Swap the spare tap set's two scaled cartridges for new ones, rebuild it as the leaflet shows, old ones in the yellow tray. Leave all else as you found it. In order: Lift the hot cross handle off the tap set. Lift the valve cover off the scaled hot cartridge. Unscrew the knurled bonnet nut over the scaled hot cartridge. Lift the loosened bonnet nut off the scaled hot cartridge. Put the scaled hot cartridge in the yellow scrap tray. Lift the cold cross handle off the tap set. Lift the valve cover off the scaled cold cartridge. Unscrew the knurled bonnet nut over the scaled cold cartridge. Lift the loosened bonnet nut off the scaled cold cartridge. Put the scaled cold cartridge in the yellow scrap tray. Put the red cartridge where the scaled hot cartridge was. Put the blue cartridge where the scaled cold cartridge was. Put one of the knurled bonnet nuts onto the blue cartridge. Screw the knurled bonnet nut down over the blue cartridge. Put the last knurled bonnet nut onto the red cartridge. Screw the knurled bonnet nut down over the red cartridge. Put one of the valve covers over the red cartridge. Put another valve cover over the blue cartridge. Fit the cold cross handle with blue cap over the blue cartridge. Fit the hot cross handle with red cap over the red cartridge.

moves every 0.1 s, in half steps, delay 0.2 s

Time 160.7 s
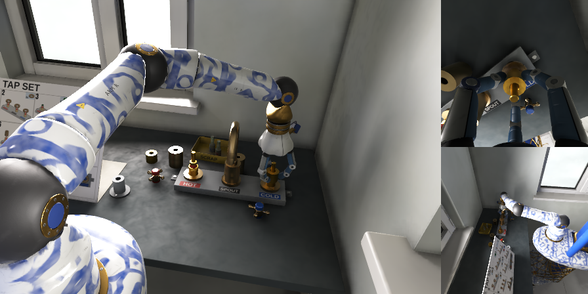C531 R544624421508600505505504400032t500476646i523507646m483516646e463546393

R500500500500564500500e497516503
R500500500i485503496m505483495
hold
Ri486504496
Rt500507497i492499497m507491496
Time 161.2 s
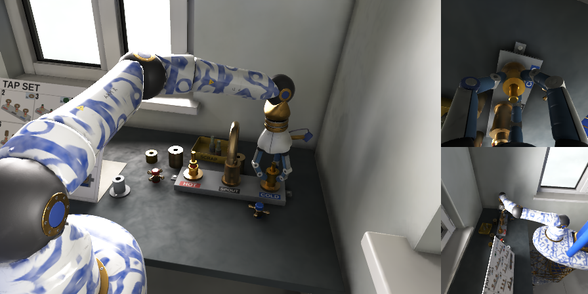C531 R544624421508600501458504409031t500475646i519512646m483515646e463549394

Rt500503499i500496499m501496499
R500498503500498500500t500499500i502498500m499500500
Ri503498500m498500500
Rt500498500i503498500m498500500
Rt500498500i503498500m497501500
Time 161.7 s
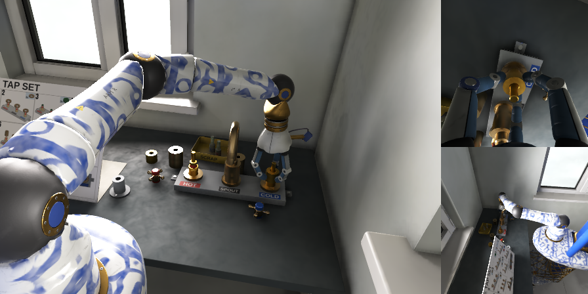C531 R544624421508600500459504409034t500474646i521513647m482517646e463549394

R500500500501492498500t500496500i506500500m494502500
R501500498500454500500i505503499m493500500
R500498497502414501500i503503499m494499500e507480495
R501498498502396501500i501503500m497498500
R501500498500392500500i500502500e517482493
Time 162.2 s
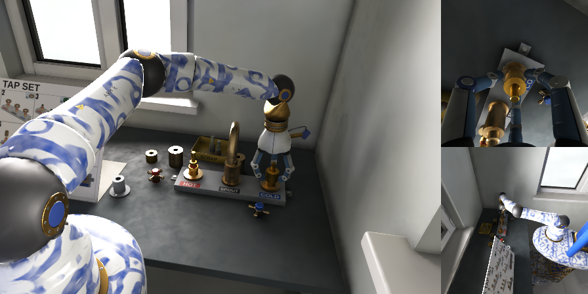C531 R544624421508600504492505400045t500470646i527514646m475517646e463546393

R501500498500392500500m499499500
R501500498500390500500e524486491
R501498498500392500500
R500500500500392503500
R500498500500392503500e529494488
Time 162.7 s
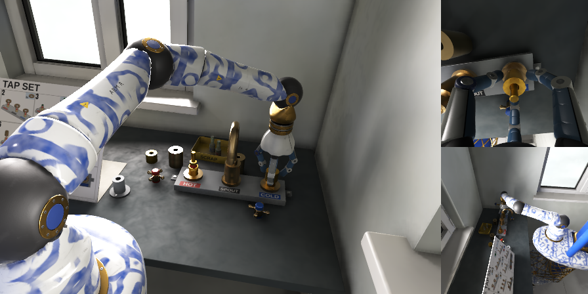C531 R544624421500600509587504451046t500470646i527515646m473516646e468542391

R503500500500392500500
R502500501500392500500
R500500500502392501500e524504491
R500500500502392501500
R502500501500392500500
